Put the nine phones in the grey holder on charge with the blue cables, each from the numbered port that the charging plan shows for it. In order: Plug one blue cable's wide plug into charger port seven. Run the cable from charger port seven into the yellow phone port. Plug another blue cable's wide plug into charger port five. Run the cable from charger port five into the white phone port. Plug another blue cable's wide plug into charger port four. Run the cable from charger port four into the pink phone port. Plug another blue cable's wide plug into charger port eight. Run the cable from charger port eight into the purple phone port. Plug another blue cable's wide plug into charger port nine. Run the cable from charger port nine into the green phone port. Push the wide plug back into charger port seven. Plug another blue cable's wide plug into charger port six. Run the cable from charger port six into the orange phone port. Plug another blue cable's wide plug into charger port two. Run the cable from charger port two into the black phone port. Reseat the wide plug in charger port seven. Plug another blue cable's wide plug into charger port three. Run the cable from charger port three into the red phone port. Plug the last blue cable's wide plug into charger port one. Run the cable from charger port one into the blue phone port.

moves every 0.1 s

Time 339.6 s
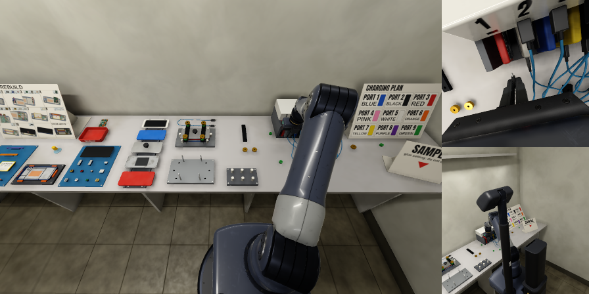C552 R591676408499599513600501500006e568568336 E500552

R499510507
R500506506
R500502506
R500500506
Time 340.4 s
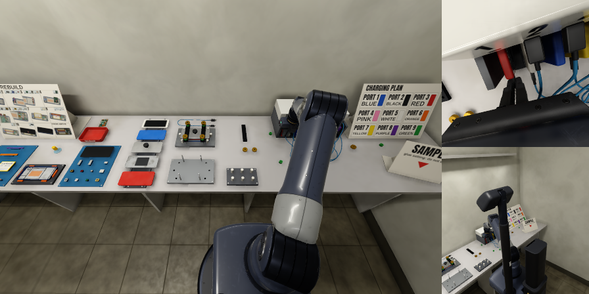C552 R591681414499599513600501500006e568575340 E500552

R500499507
R500499507
hold
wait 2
R500499503
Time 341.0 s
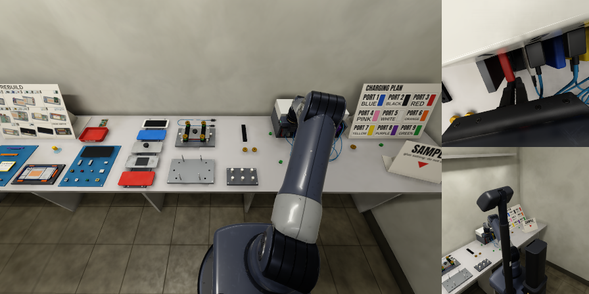C552 R591681415499599512600501500006e568576341 E500552

R500499502
R500499501
R500499500501500500512
hold
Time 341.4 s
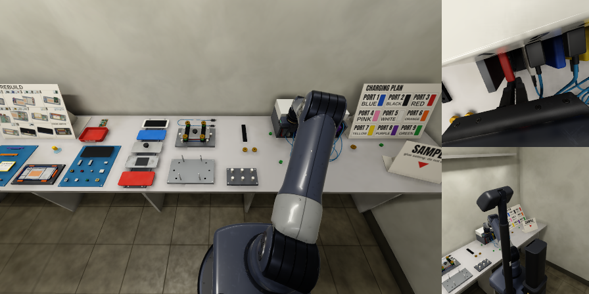C552 R591681415499599513600501500006e568575341 E500552

hold
hold
R500498498
R500494497
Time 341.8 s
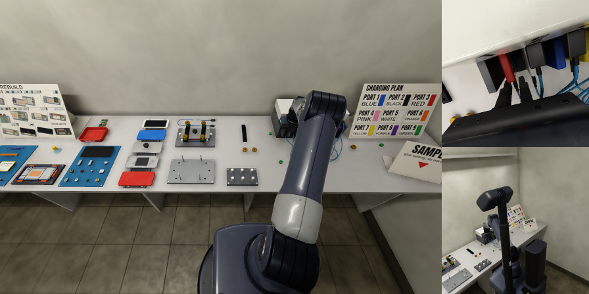C552 R591681415499599513600501500018e568575340 E500552

R500489496
R500481493
R500473489
R500469486
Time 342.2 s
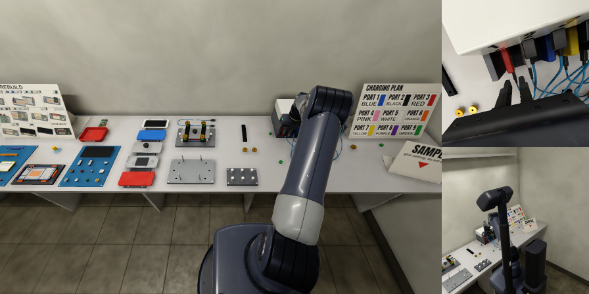C552 R591673412499599514600501500018e567569337 E500552

R500469486
R500476489
R500484492
R500492495
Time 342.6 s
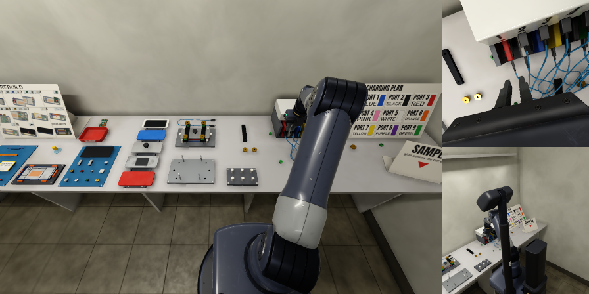C552 R591663407499599514600501500018e566561331 E500552

hold
hold
hold
hold
R499493500500500500506
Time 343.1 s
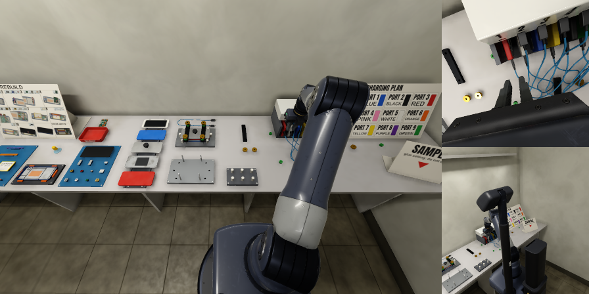C552 R591662407499599514600501500018e566560331 E500552

R498486500500501500500
R493482502500507500500
R487481506500514501500
R478484510499523503500
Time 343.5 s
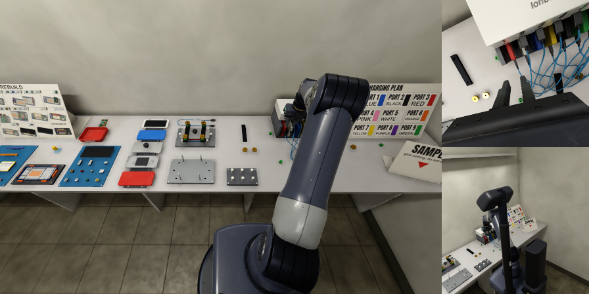C552 R589656408500599513600501493024e564558330 E500552

R471489513499531504500
R465496517500537504500
R463502518501540505500
R462504518502541505500
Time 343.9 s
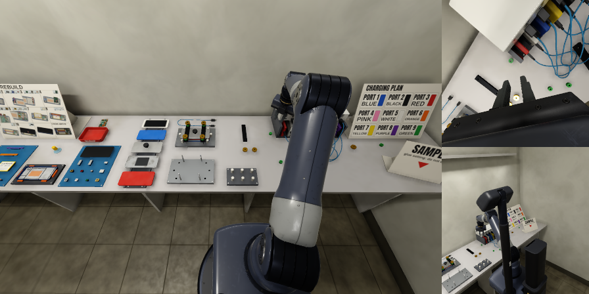C552 R574653416501599512580507440024e557559333 E500552

R461503519503542505500
R462503518503541505500
R463503518503540504500
R468505515504535503500
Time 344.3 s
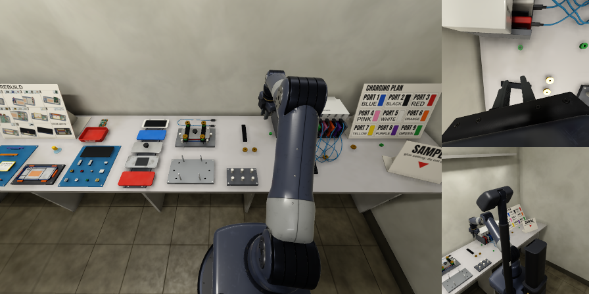C552 R559655423503599514536513408024e548564338 E500552

R474506512504529502500
R482506508503520502500
R489506505501512501500
R495503502501506501500
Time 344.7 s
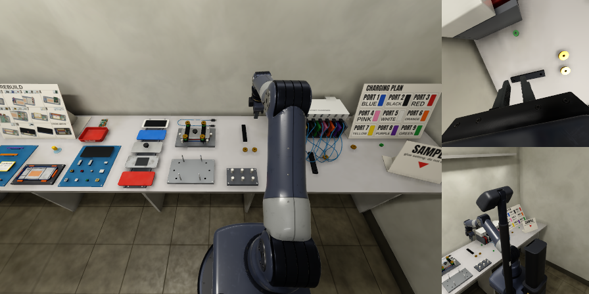C552 R548658429507598517497517401024e543567340 E500552

hold
hold
hold
hold
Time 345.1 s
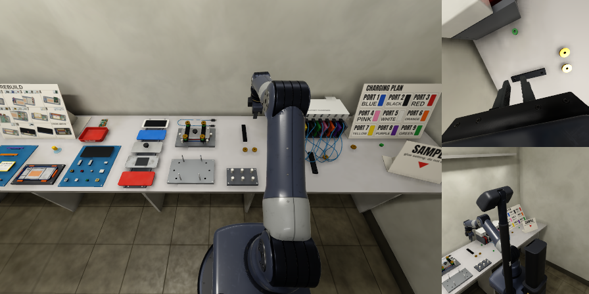C552 R548658429506598517495517402024e543567341 E500552

B502507500
B507519500
B512531499
B515541499
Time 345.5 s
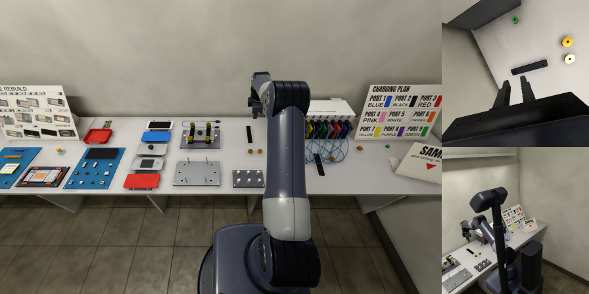C552 R548658429506598517495518402024e542567341 E500552

B517549499
B519555499
B521558499
B521556499
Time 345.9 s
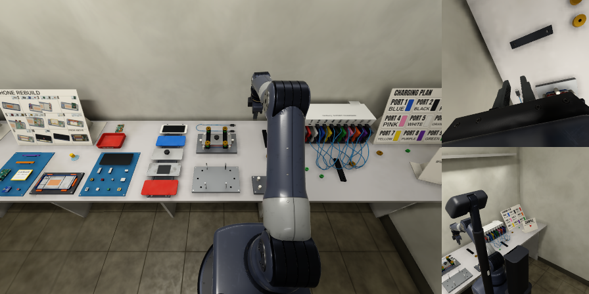C552 R548659429506598517495517402024e546567339 E500552

B518549499
B515543499
R502499499500500500500 B512533499
B507520500
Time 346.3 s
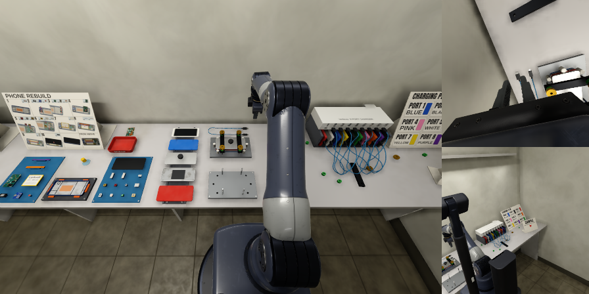C552 R548658429507598517495517402024e545567340 E500552

hold
hold
hold
hold
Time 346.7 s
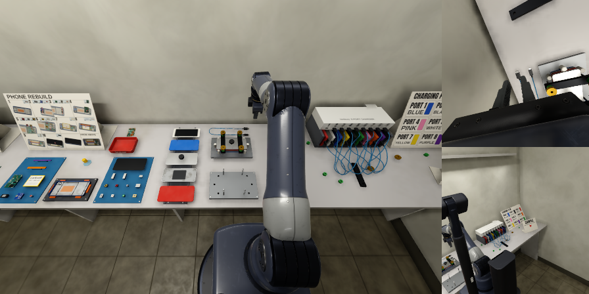C552 R548658429506598517495517402024e543567341 E500552

hold
R500499499
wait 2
R499504500
R498511501
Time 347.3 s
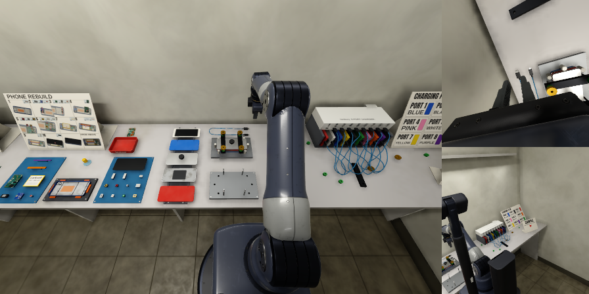C552 R548659429506598517495517402024e543568341 E500552

R496521503500499500500
R495527504
R494531504500499500500
R494529504
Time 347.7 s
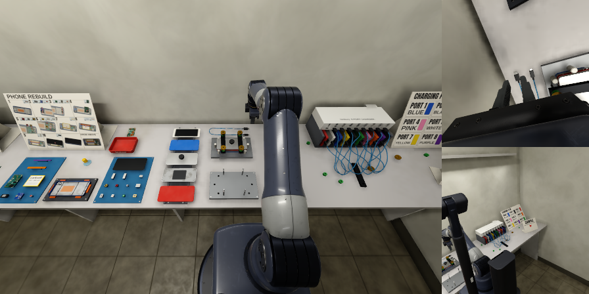C552 R545671431506598517497517402024e542575345 E500552

R496523503
R497514502501499501500
R499506500
hold
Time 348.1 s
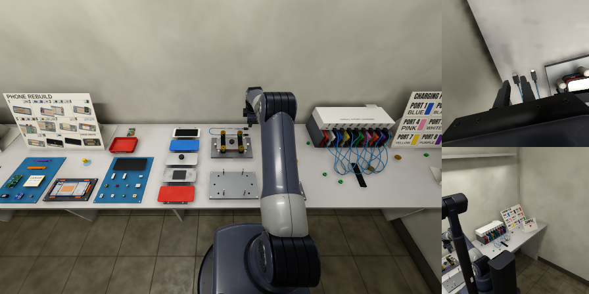C552 R544678432505598517497517402024e541579347 E500552

R500499499
hold
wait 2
R500501500
R498505501
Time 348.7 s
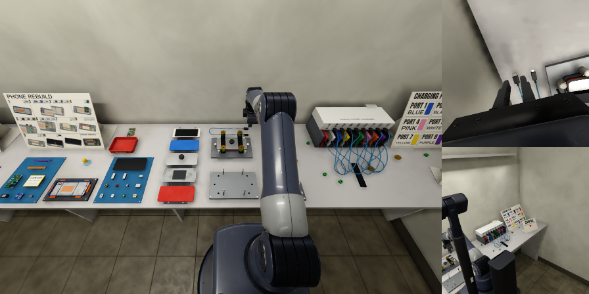C552 R544679432505598517497517402024e541580347 E500552

R496510503
R494513504
R494514504500499499500
R495514504
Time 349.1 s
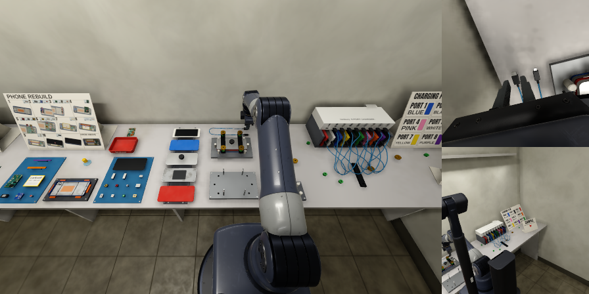C552 R541684434506598517498517401024e540585349 E500552

R496510503
R497506502
R499502501
hold
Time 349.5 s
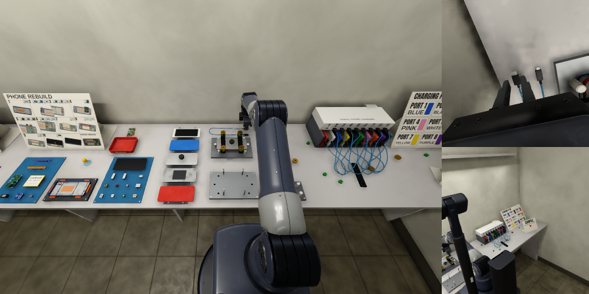C552 R540688435506598517498517401024e539589351 E500552

hold
R500503499
R500507499
R501508499
R501506499501500501500
